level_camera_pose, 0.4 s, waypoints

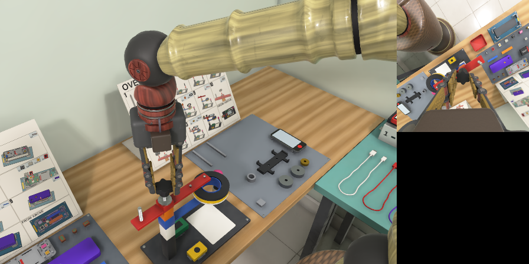R -70 513 456, 0 100 0, -98 0 -21, 33. Base. Camera 795, 0 64 77, 100 0 0
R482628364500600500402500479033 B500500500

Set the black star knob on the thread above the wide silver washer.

R482632364500600500402500479025
